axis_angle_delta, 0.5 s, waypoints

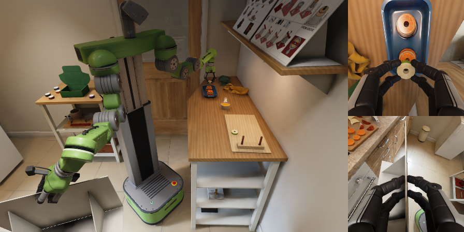R 362 -622 1125, -44 -53 -72, -87 45 20, 0, tips 19 -6 145, 18 8 146, -18 8 146, -18 -5 146. L -16 799 958, 1 -1 -100, -76 -64 0, 19, tips 19 17 146, 18 -18 146, -18 -18 146, -18 18 146. Base. Camera 947 -553 1662, -62 56 -55, 70 72 -5

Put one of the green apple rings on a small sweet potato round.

right position: 0.0 0.0 0.0; rotation: -0.13 0.88 0.45 0.1; thumb: 0.0 1.2 -0.6; index: 0.1 -2.2 -1.2; middle: 0.0 -2.4 -1.4; ring: 0.0 2.0 -1.1
left position: -1.0 0.6 -0.4; rotation: 0.90 0.43 -0.06 1.0; gripper: 0.4; thumb: -0.1 -0.7 -0.3; index: 0.0 1.0 -0.4; middle: 0.0 1.0 -0.3; ring: 0.0 -1.0 -0.3
base: 0.0 0.0 0.0
